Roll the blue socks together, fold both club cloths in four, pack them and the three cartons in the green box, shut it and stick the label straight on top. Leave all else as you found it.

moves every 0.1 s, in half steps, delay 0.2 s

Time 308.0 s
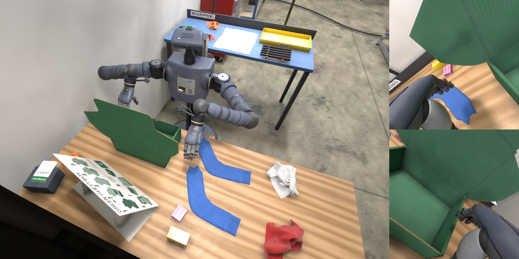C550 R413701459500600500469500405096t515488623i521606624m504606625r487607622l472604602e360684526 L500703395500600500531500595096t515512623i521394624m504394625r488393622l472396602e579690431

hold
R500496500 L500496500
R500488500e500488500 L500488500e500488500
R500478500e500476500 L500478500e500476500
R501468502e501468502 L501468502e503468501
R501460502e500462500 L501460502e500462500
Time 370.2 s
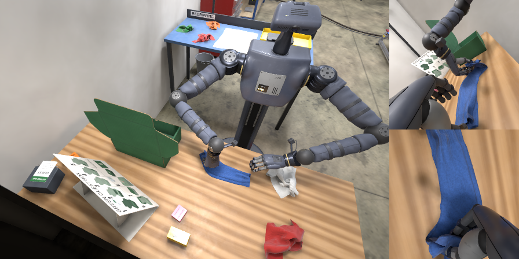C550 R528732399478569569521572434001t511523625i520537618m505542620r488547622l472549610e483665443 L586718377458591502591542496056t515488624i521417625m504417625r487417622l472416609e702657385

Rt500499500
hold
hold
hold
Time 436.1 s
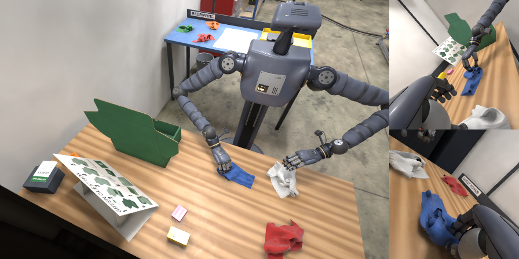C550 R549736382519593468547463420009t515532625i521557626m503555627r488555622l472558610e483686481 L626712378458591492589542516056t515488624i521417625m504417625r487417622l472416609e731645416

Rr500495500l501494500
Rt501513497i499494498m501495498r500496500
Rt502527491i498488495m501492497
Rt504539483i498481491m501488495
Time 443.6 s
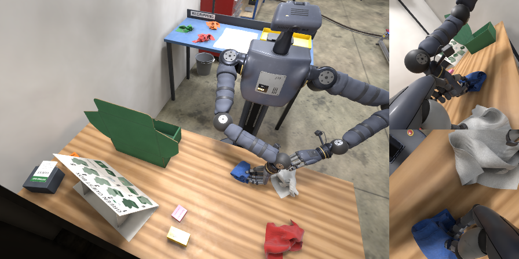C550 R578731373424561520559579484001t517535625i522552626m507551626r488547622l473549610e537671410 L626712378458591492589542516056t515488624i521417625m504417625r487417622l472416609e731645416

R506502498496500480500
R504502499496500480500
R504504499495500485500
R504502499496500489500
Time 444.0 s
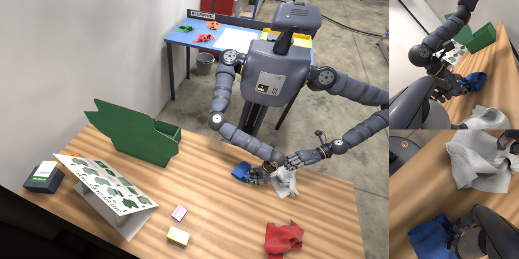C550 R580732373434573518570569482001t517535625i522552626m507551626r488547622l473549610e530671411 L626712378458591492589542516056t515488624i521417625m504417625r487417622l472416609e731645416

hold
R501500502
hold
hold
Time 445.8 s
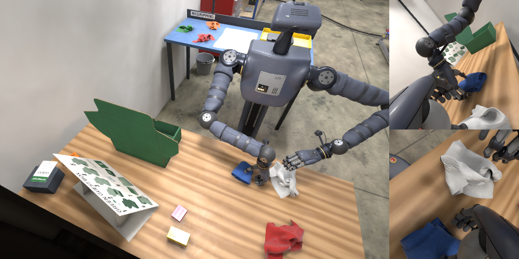C550 R581731372452587513584550478061t515509625i521584626m504585625r488585621l473587609e520675416 L626712378458591492589542516056t515488624i521417625m504417625r487417622l472416609e731645416

R502496499499500490500
R502496499497500490500
R500496500497500490500
R500496500497500490500
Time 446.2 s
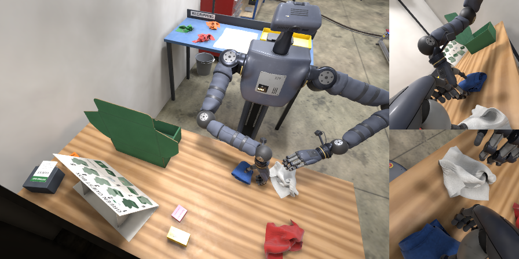C550 R582730372458590511587543477060t515509625i521584625m504585625r488585621l473587609e518676418 L626712378458591492589542516056t515488624i521417625m504417625r487417622l472416609e731645416

R500496500497500490500
R500496500499500490500
hold
hold
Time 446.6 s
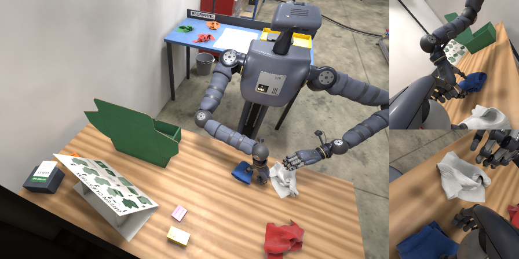C550 R582729372465593509590536476060t515509625i521584625m504585625r488585621l473587609e515677420 L626712378458591492589542516056t515488624i521417625m504417625r487417622l472416609e731645416

hold
R502488499497506497500t500508500i500492500m500492500r500492500l500491500 L506500500501498497500t500492500i500509500m500508500r500509500l500509500
R504476499496514493500t500512500i500488500m500488500r500488500l500488500 L515500500t500497500i500502500m500501500r500506500l500505500
R504464501496520489500l500494500 L521498501501498496500t501485499i499508500m500504500r500505500l500505500
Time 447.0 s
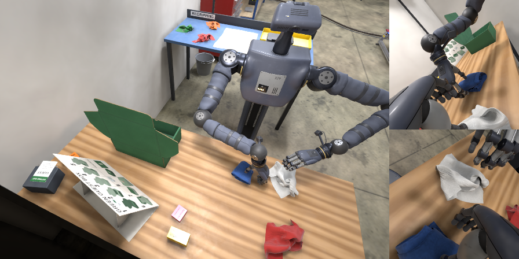C550 R582729372467594509591534476060t515509625i521584625m504584625r488585621l473587609e514677421 L626712378458591492589542516056t515488624i521417625m504417625r487417622l472416609e731644416

R506456500496524487500t500508499i500496499m500498499l500496500 L525498500502496493500t500496500i500504500m500505500r500504500l500504500
R511458501494528487500t500501500i500498500m500498500l500498500 L529496499502496493500t500497500m500505500r500505500
R515468501494530489500t500505499i500496499m500498499 L530498501502496493500t499500500i500504500m500505500
R520482504496530493500t501514497i500491499m500494499 L530498501501496491500t500495499i500502500m500501500
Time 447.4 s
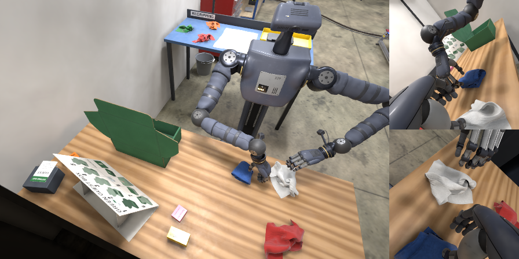C550 R584720371477597510588525460037t515521624i521573625m504574625r488573621l473577609e511677423 L631712378463592492590538519038t516478624i521426625m504424625r487425622l472424609e733640420

R525492505497532497500t500504500i500499500m500499500 L530498501501496491500t501482496i500508499m500504499l500501500
R527496506497532499500t500496501i500503501 L529498499502496493500t500498500i500501500m500501500
R529498505497532499500 L529498499502496493500t500491498i500506499m500504499
R527500506497532497500 L529498499502496493500t499510502i500497501m500500501
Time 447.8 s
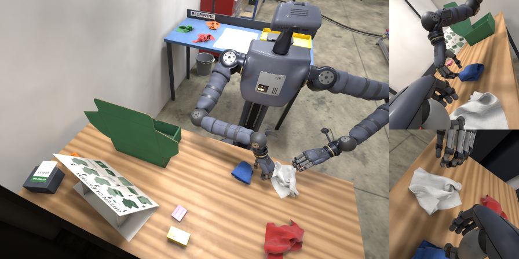C550 R589717372484598512577519439025t516529623i521568625m504571625r488573621l472575609e513679423 L638711378468595492592533522025t516469622i521431625m504428625r487428622l472426609e734636423

R527498506497530497500i500501500 L529498499504496492500
R527498506497530499500 L529500499503496491500
R527498506499532498500e525508494 L531500498501496491500
R527498506497532499500 L529500499502494493500
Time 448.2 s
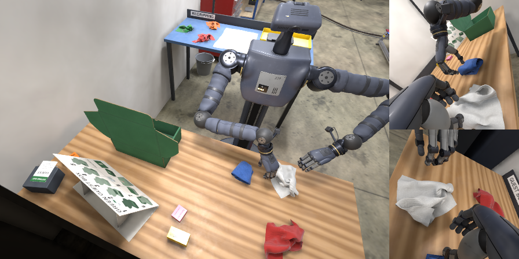C550 R596717373489599513560517422035t515522625i521572626m504572625r488573621l472575609e518683423 L645711377474596493593527526031t515476624i521429625m504429625r487428622l472426609e735632427

R527498506497532499500 L528500497501494491500e506488517
R525500507497532499500 L528502495503494489500e502496512
R525502505497532499500 L527506493505492488500
R524508503500530500500 L525508494505490490500
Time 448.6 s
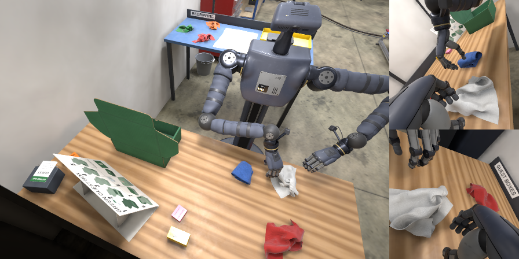C550 R601716375493599514542515410035t515522625i521572625m504572625r488573621l472575609e522684422 L651711377480598494593521529034t515477624i521429625m504428626r487428622l472426609e736630429

R521512500500530500500 L523508493505490490500
R519516500500532500500 L521510493505490488500
R519518500500532500500 L520510491505490488500
R519518500498532501500e535508499 L520508491505490488500
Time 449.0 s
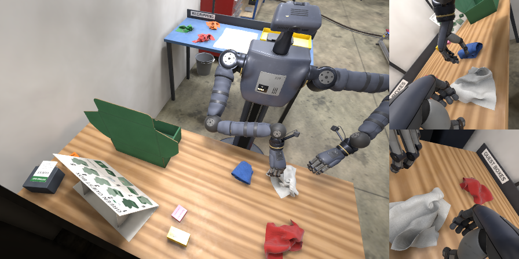C550 R607718375498599514516514402035t515522625i521572625m504572625r488573621l472575609e532688422 L658713375489599497592511537034t515477624i521429625m504428626r487428622l472426609e736628430

R519516500498530501500e531498492 L520508491503490491500
R515512500500524500500e522492491 L517506494502492493500
R510510499500518500500e516492491 L511506496502496493500
R504506501500510500500 L506502498501498496500
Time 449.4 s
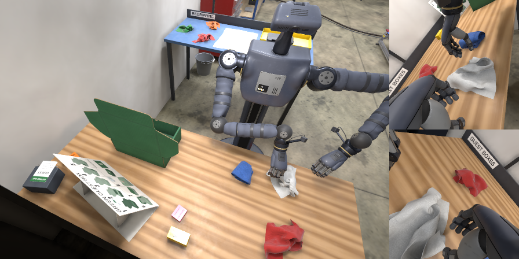C550 R611722375501599514493514401035t515522625i521572625m504572625r488573621l472575609e539689421 L663715374497600499590503544034t515477624i521429625m504428626r487428622l472426609e736628430

hold
hold
hold
R500504500e497494497 L500500500
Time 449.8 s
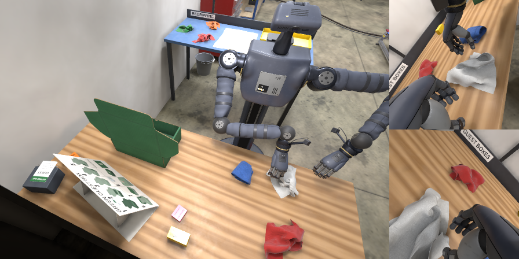C550 R612723375502599514486514402035t515522625i521572625m504572625r488573621l472575609e540688421 L664716373500600500589500546034t515477624i521429625m504428626r487428622l472426609e736628430

R500510500e496490493
R499516498503500501500e496492493
R500522500e496494495
R500522500502500499500e494494496
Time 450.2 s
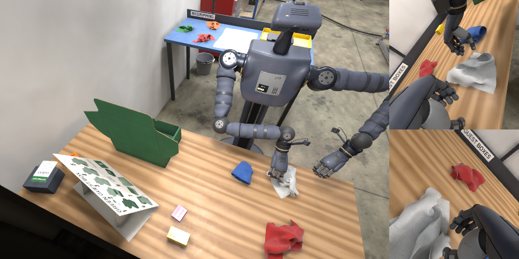C550 R612725375502599514486514402035t515522625i521572625m504572625r488573621l472575609e539687420 L664716373500600500589500546034t515477624i521429625m504428626r487428622l472426609e736628430

R500522500502500499500e494494496
R500522500502500499500e496494495
R500522500502500499500e497494497
R499518498502500499500e497496499
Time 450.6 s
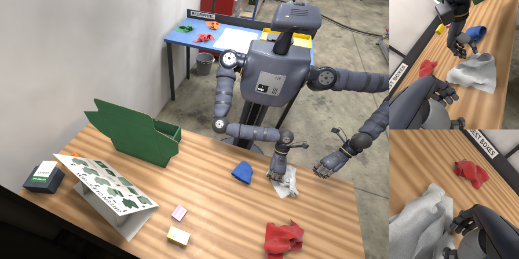C550 R612730375502599516486516402035t515522625i521572625m504572625r488573621l472575609e538686418 L664716373500600499589501546034t515477624i521429625m504428626r487428622l472426609e736628430

R500512500502500499500
R500506500
hold
hold
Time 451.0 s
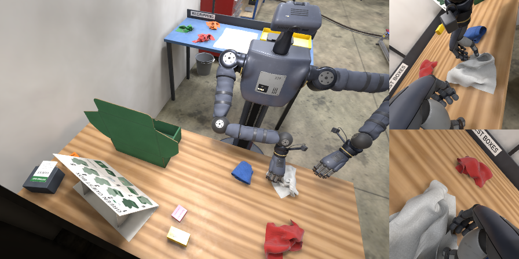C550 R613733375502598517486517402035t515522625i521572625m504572625r488573621l472575609e538685418 L664716373500600499589500546034t515477624i521429625m504428626r487428622l472426609e736628430

Rt500505500i500495500m500496500r500496500l500495500
Rt500506500r500495500
Ri500495500m500495500l500495500
Rt500505500i500494500m500495500r500495500l500495500
Rt500505500i500495500m500495500r500495500l500495500
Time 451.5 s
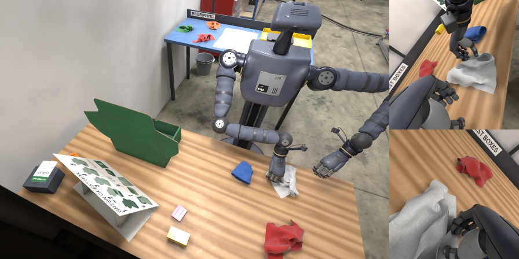C550 R613733375502598517486517402026t515527625i521567625m504568625r488569621l472570609e538685418 L664716373500600500589500546034t515477624i521429625m504428626r487428622l472426609e736628430

Ri500494500m500495500l500495500
Rt500504500i500494500m500495500r500495500l500495500
Rt500505500i500494500m500495500r500495500l500495500
Ri500494500m500495500r500495500l500495500
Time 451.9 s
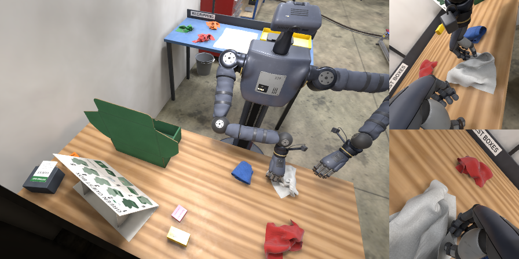C550 R613733375502598517486517402016t515531625i521562626m504563625r488564621l472565609e538685418 L664716373500600500589501546034t515477624i521429625m504428626r487428622l472426609e736628430

Rt500505500i500494500m500495500r500495500l500495500
Rt499505500i500494500m500495500r500495500l500495500
Rt499505500i500494499m500495500r500495500l500495500
Rt500505500i500493499m500495500r500495500l500495500
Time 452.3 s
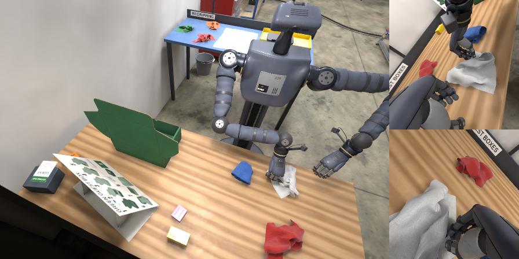C550 R613733375502598517486517402003t515537625i521554626m504556625r488557622l472558609e538685418 L664716373500600500589501546034t515477624i521429625m504428626r487428622l472426609e736628430

Rt500507500m500495500r500495500l500495500
Rt500508500m500495500r500495500l501495500
Rt500508499m500495500r500495500l501495500
Rt502512496i499492497m500496499r500496500
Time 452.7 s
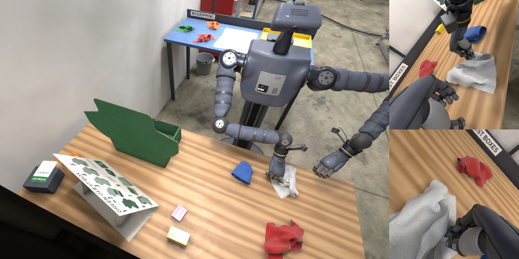C550 R613733375502598517486517402000t514540626i522552626m504550626r488551622l472552609e538685418 L664716373500600499589501546034t515477624i521429625m504428626r487428622l472426609e736628430

Rt503527489i497484493m500493496
Rt505539481i496478490m501490494
Rt506538480i495479490m501489494
Rt505531482i494484491
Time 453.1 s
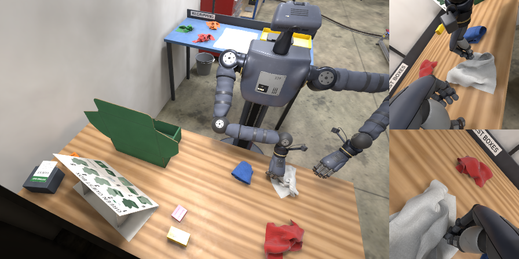C550 R613733375502598517486517402000t514548624i524546624m503548625r488547622l473549609e538685418 L664716373500600500589501546034t515477624i521429625m504428626r487428622l472426609e736628430

Rt505531482i495481490
hold
hold
hold
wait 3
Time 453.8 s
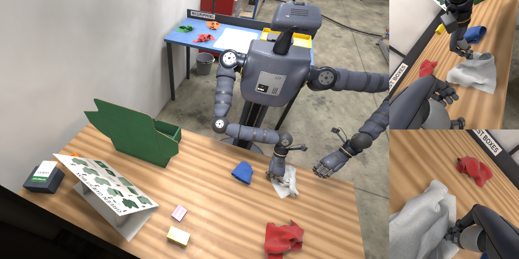C550 R613733375502598517486517402000t515551623i523548625m507548625r488547622l473549609e538685418 L664716373500600500589501546034t515477624i521429625m504428626r487428622l472426609e736628430

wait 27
R498486501t504530484i496482491m498490495r500501500l499501500e494484489
R498470501498500501500t502510494i498496497m497503499r499512502l497511502e489468478
R494454500496500499500t500479502i500518502m498522502r498528502l497525503e486470482
R489444499494500496500t501459502i500532502m500531502r499532501l500532501e484488495
R475446502492502488500i500531502m500532502r501526498l501525499e461502510
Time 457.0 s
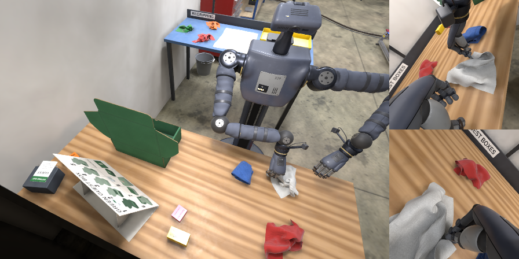C550 R612729375502599516486516402000t514552622i522548625m505551625r487553623l471554610e537682416 L664716373500600500589501546034t515477624i521429625m504428626r487428622l472426609e736628430

R462456506489504478500t502467501i499524500m500518499l502512498
R454466507489506472500t500488499i498511498m499508498l502507498
R454472508491506471500 L496500501
R454474508489506472500r500501500 L493504504
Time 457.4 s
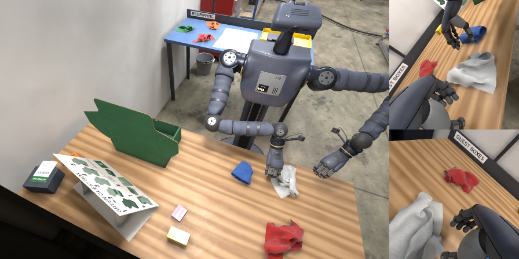C550 R605717375517598508485510402056t515511625i522581626m504583626r488584622l471583610e524682420 L664716373500600499589501546034t515477624i521429625m504428626r487428622l472426609e736628430

R454476508488506470500 L490506507501500502500
R454476507488506470500 L482510510499500503500
R454476507489506472500e432504558 L475512512499500503500
R454476508491506471500 L473514515499500503500
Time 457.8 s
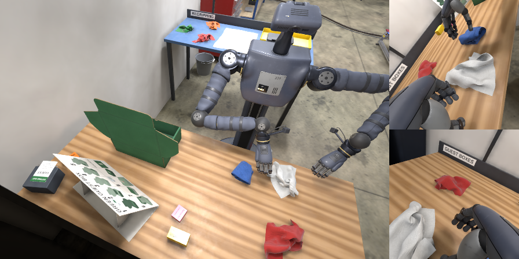C550 R596711377539592498483505402060t515509624i521585625m504584625r488585622l473586609e508685432 L661717375499600499589502546034t515477624i521429625m504428626r487428622l472426609e736629429

R454476508490506470500 L473516515499500503500
R456478508488506470500 L473514515
R458478507488506470500 L473512513
R460480507490506470500 L473514513
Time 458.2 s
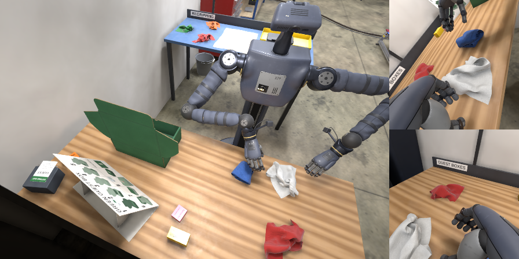C550 R587705378558581488479501402060t515509624i521585625m504584625r488585622l473586609e495686446 L655720378497600499589503546034t515477624i521429625m504428626r487428622l472426609e735632426

R462484506492506469500 L473514513
R464486505492506469500 L473514513
R466486505490506470500 L475514512
R466486505491506471500 L475518512
